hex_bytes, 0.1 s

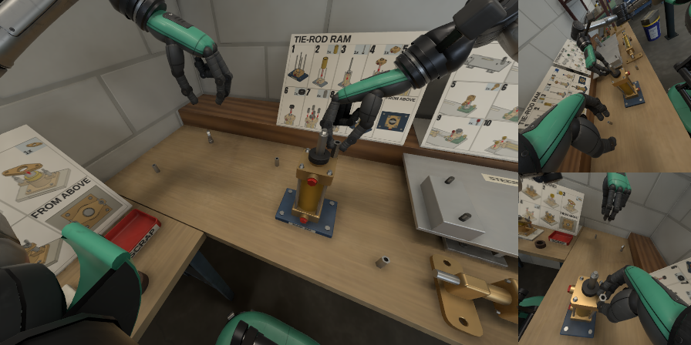R 142 211 282, -21 94 -26, -79 -1 61, 7, tips 14 36 124, 24 58 126, 6 59 125, -9 40 63, -21 39 57. L -118 134 362, 1 100 0, -100 1 6, 40, tips 15 -20 125, 23 -74 125, 6 -75 126, -10 -41 66, -22 -39 60. Base. Head 24 36. Camera 1256, -5 71 71, 100 7 0

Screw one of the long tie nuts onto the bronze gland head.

8027F68077387FBA4EFFF8078217EB7FA7ED7F08037F07F58008007F080080080080080080080080080095A800800800800800800800800800800800800800800800800800800800800
